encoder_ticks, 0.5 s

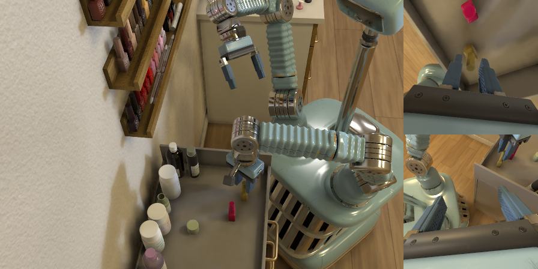R joints -33 -25 -13 97 16 88 114, 284 -171 225, 15 73 -67, 99 -10 12, 94. L joints -15 26 30 76 -28 96 -124, 467 37 77, 1 1 -100, 19 -98 -1, 32. Torso joints 255. Camera 891 519 1101, -33 -54 -78, -80 59 -7
1668,1766,1899,3155,2234,3051,3342,94,1877,2347,2389,2908,1731,3135,633,32,255

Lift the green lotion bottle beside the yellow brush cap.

1668,1766,1899,3156,2234,3050,3342,94,1824,2362,2354,2786,1725,3164,817,32,255
